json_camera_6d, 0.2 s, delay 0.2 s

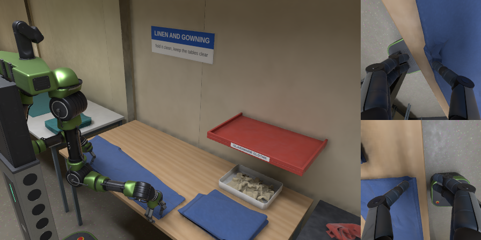R -125 504 1418, 3 88 47, -67 37 -65, 47, tips 0 -33 146, 12 32 147, -12 31 146. L -646 294 1854, -9 93 35, 94 -3 33, 46, tips 0 32 145, 12 -31 146, -12 -31 147. Base. Camera 1107, 1 -90 -43
{"right": {"position": [-0.125, 0.504, 1.418], "rotation": [0.742, 0.294, -0.603, -0.670, 0.367, -0.645], "gripper": 0.047, "thumb": [0.000, -0.033, 0.146], "index": [0.012, 0.032, 0.147], "middle": [-0.012, 0.031, 0.146]}, "left": {"position": [-0.646, 0.294, 1.854], "rotation": [-0.323, -0.355, 0.877, 0.942, -0.034, 0.333], "gripper": 0.046, "thumb": [0.000, 0.032, 0.145], "index": [0.012, -0.031, 0.146], "middle": [-0.012, -0.031, 0.147]}, "base": [0.000, 0.000, 0.000]}

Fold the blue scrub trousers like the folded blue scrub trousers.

{"right": {"position": [-0.124, 0.484, 1.411], "rotation": [0.742, 0.294, -0.603, -0.671, 0.335, -0.662], "gripper": 0.047, "thumb": [0.000, -0.033, 0.146], "index": [0.012, 0.032, 0.147], "middle": [-0.012, 0.031, 0.146]}, "left": {"position": [-0.656, 0.270, 1.856], "rotation": [-0.361, -0.335, 0.870, 0.924, -0.003, 0.382], "gripper": 0.046, "thumb": [0.000, 0.032, 0.145], "index": [0.012, -0.032, 0.146], "middle": [-0.012, -0.032, 0.146]}, "base": [0.000, 0.000, 0.000]}
